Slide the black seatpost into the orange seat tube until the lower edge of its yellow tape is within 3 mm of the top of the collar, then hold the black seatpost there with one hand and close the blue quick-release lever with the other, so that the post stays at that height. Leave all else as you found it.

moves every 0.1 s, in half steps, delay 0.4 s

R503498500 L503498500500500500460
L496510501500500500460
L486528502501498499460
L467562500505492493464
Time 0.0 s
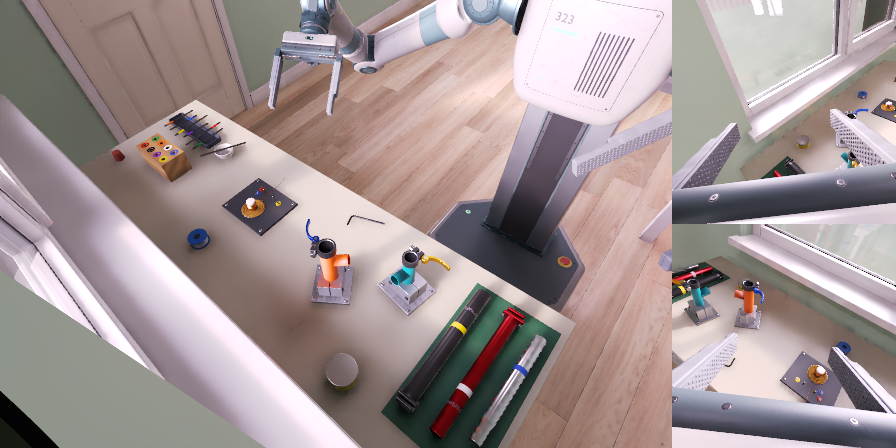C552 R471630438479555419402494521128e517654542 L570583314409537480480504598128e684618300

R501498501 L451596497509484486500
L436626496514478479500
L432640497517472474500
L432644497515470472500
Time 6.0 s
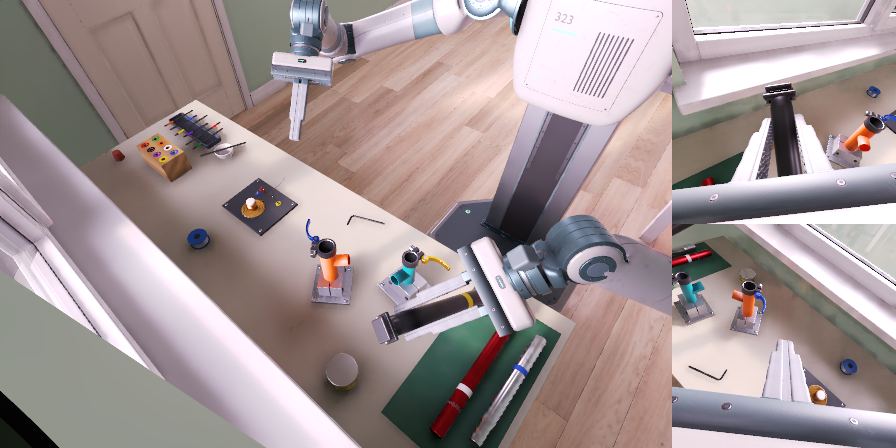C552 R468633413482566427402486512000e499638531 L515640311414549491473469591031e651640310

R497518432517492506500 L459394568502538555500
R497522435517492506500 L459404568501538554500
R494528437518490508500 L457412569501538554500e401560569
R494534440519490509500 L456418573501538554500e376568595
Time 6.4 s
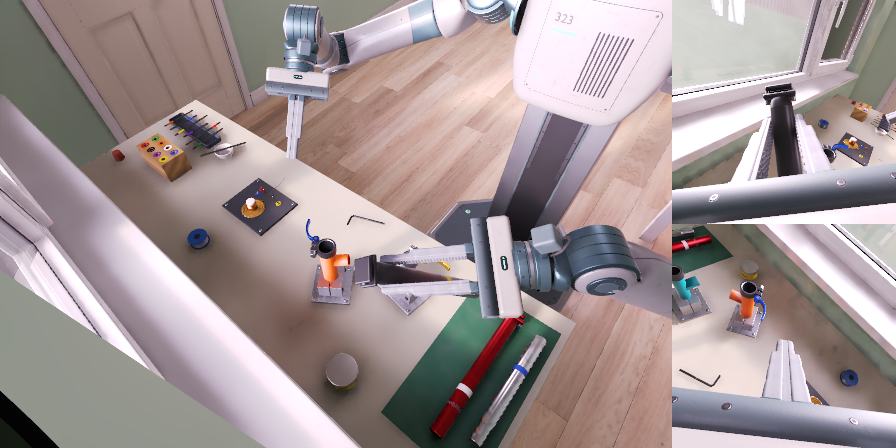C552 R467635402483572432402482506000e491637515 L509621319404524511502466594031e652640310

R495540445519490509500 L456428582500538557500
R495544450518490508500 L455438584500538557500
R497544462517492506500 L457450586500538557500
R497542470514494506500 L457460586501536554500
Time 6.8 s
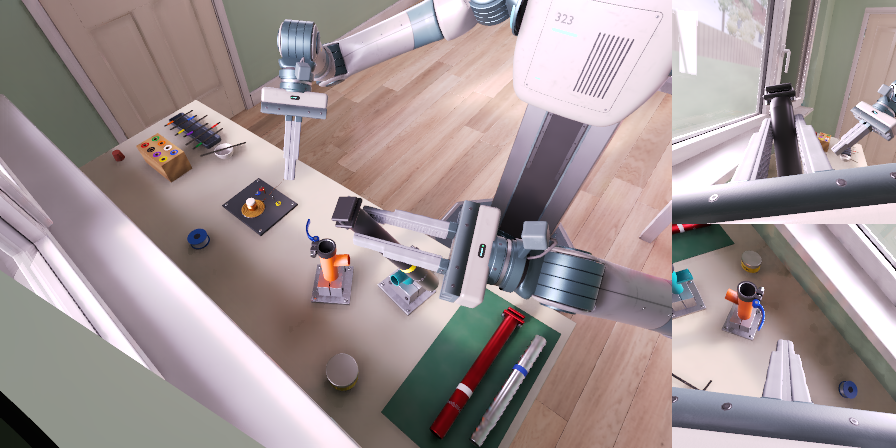C552 R466640389484578440402478498000e488637500 L500603332407490537538472588031e642645316

R499536479510496505500 L457474583501528543500
R501530486 L457486577502518528500
R502520490 L466494561499510514500
R503512494 L477500543
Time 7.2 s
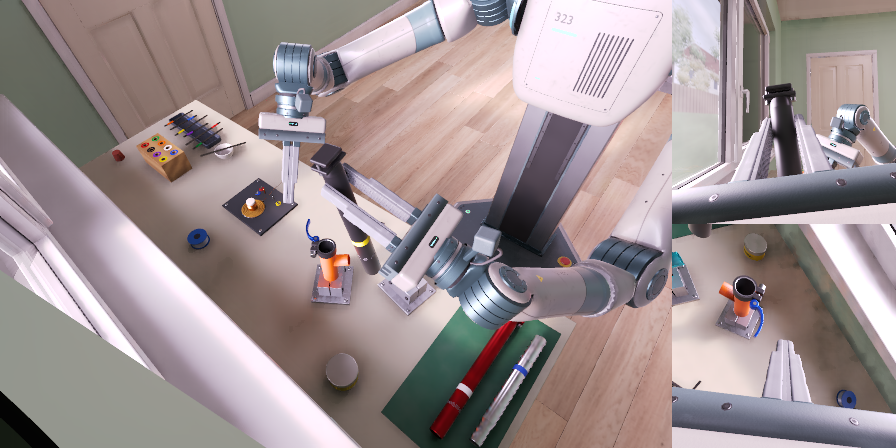C552 R465648381484584448404475490000e487637488 L492594346426463556564489576031e618653335

L488500522
hold
hold
L504496502
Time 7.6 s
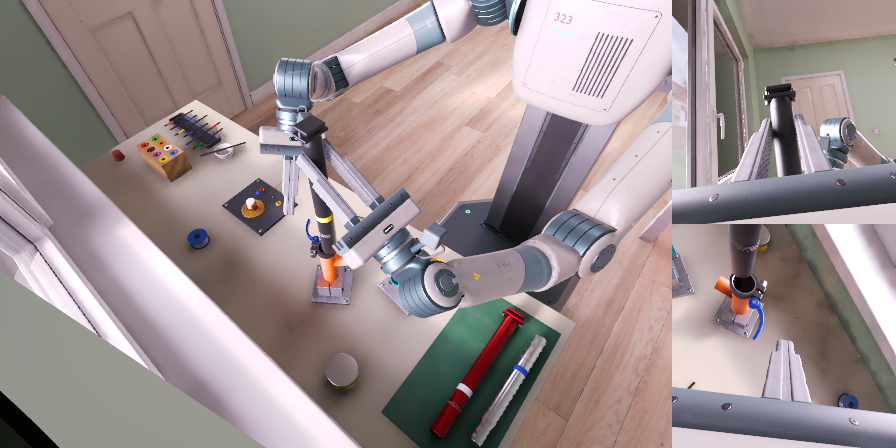C552 R464654378483585450404474487000e487638484 L485592358440452564573500569031e601648348

hold
R503498500
hold
hold
R506496500
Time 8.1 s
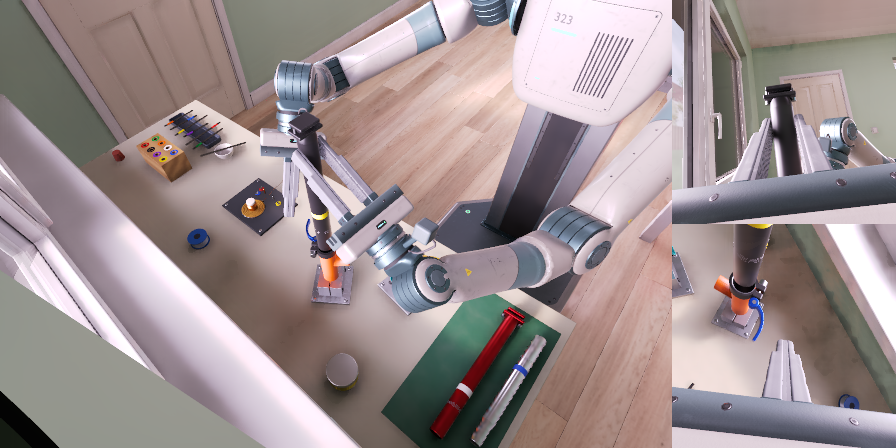C552 R464654378483585450404474488000e488638484 L483592360440452564573500569031e599648349

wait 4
L503500503501500501500
L501504501503500500500
L500508503
L501510501
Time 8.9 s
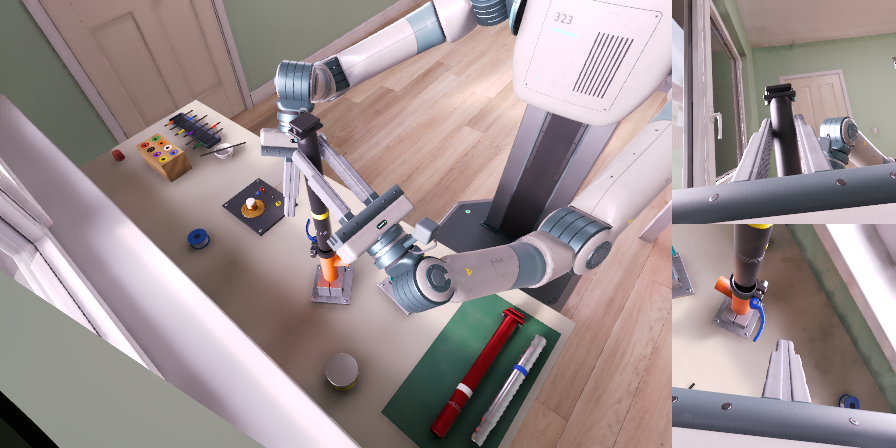C552 R464654378483585450404474488000e488638484 L483592360440452564573500569031e599648349

L503510503501500501500
L504512502
L504512502
L504510502
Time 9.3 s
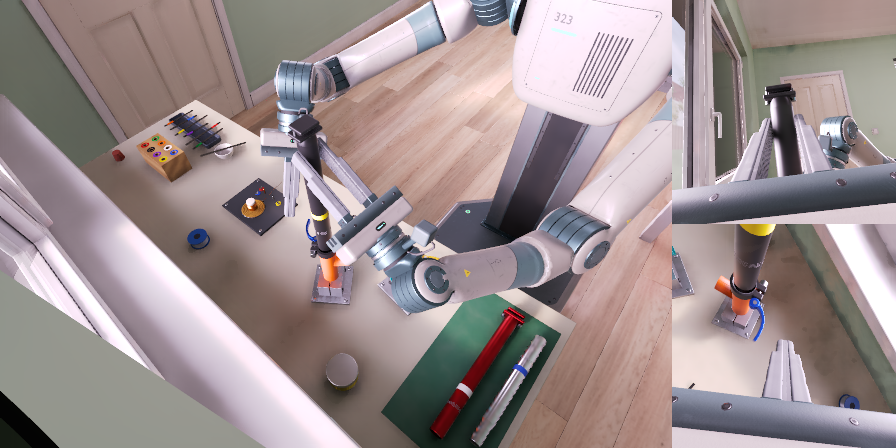C552 R464654378483585450404474488000e488638484 L483594360440452564573500569031e599648350

L504506502
hold
L504496502
hold
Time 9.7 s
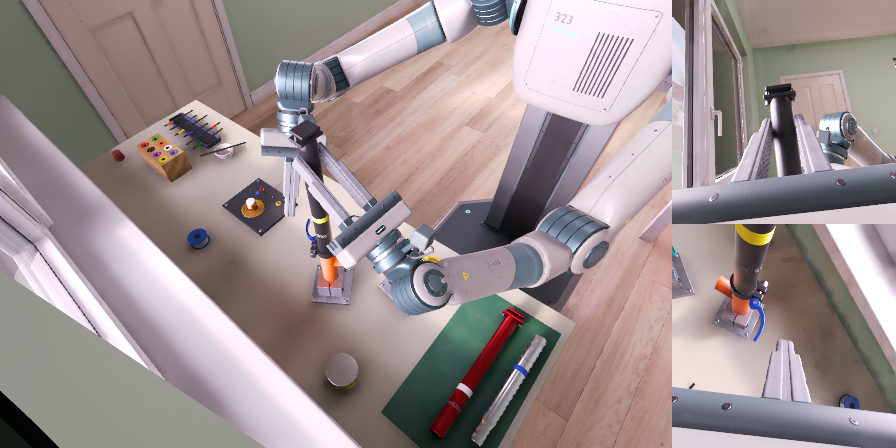C552 R465654378483585450404474488000e488638484 L483596360440451563573500569031e599649350

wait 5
R503502500 L506514503
R503508497 L506534503
R503522494 L504562502
R505532493 L503576500
R512538492 L503586500
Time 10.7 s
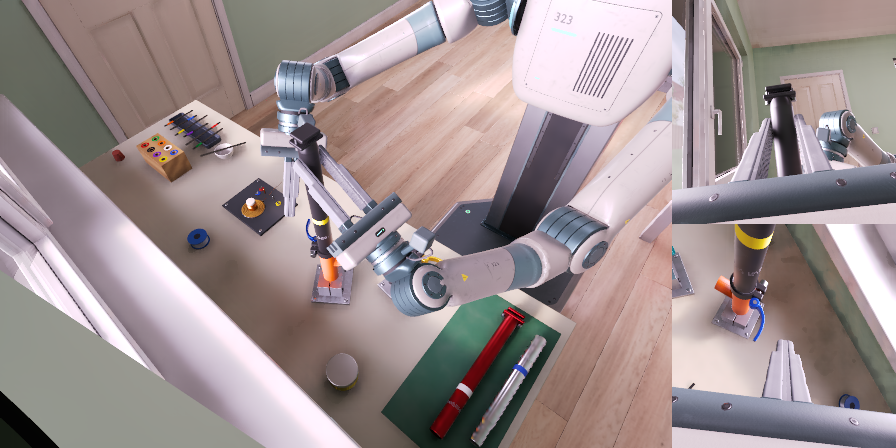C552 R464654378483585450404474488000e488638484 L483597360440451563573500569031e599649351

R516536491 L504582502
R519526494 L504564502
R517514495 L504544502
R513502496500498500500 L504522502
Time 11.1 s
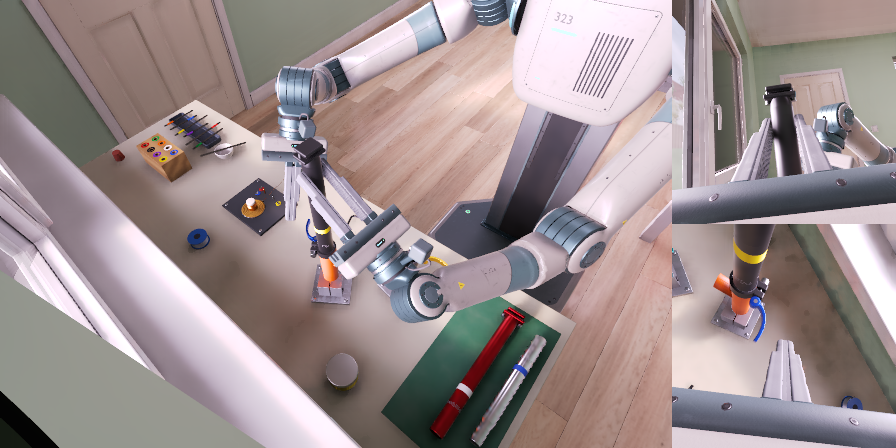C552 R464658377483585450404474487000e488640485 L483606360440451563573500569031e600652353

hold
R506498500
hold
hold
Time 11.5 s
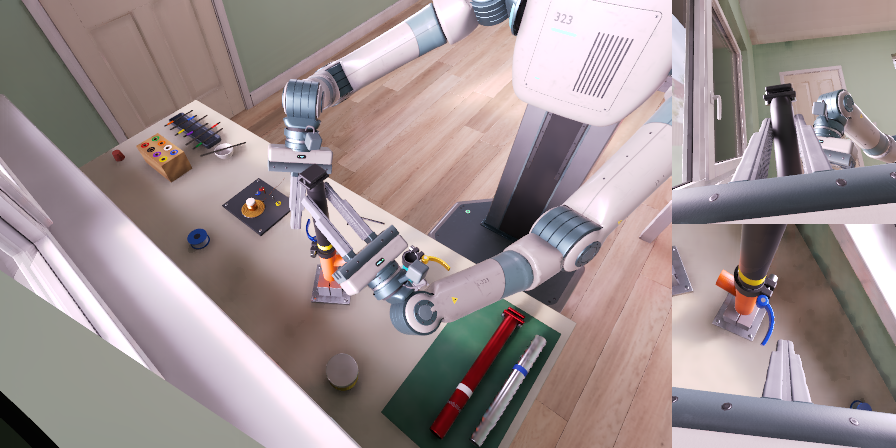C552 R467663376483585450404474488000e490643485 L483619360440451563573500569031e600654355

hold
R514496503500502500500e505510493
R528496504
R542496507
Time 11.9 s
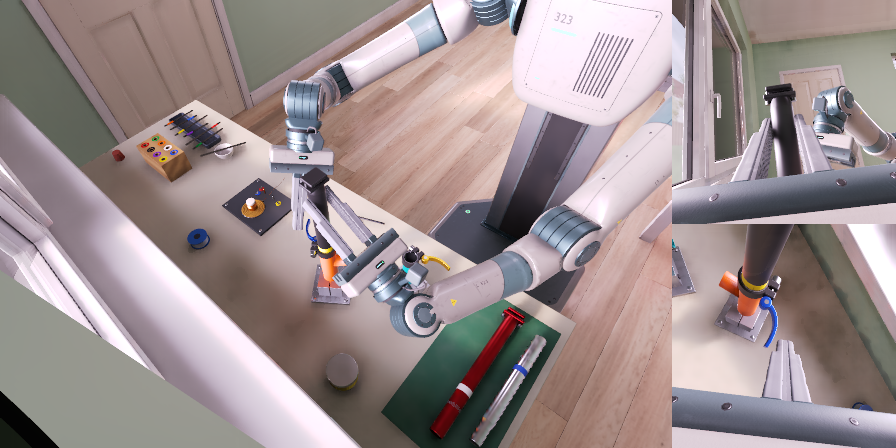C552 R467663376484585450404474487000e490643485 L483620360440451563573500569031e600654355

R551496511
R555498512
R558498510
R559498505
